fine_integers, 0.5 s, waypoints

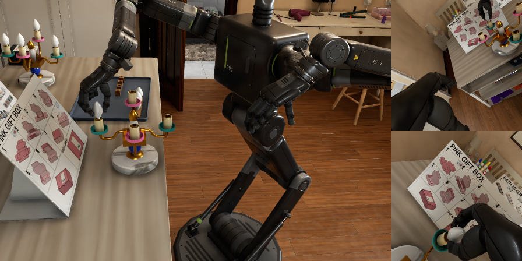R 529 -118 1070, -3 2 -100, 99 -13 -3, 25, tips 15 26 124, 24 65 126, 6 66 125, -10 43 56, -22 42 50. L 236 341 1183, 0 0 -100, -94 34 0, 96, tips 15 12 123, 21 -106 124, 4 -106 125, -13 -107 122, -28 -104 102. Base. Camera 857 911 1652, -48 -70 -52, -84 54 5
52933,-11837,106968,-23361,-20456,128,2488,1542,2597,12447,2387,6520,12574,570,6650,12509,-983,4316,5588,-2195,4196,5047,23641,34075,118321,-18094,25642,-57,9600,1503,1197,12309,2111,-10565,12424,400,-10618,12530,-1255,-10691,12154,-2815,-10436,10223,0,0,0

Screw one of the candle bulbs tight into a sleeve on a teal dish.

52991,-11708,106792,-30747,-5561,392,1003,1762,3770,12206,2275,5882,12426,603,6136,12337,-1004,4258,5572,-2140,4153,5077,23655,34189,118278,-18098,25645,-75,9600,1501,1197,12309,2111,-10565,12424,400,-10618,12530,-1256,-10691,12154,-2816,-10436,10223,-7,-10,2
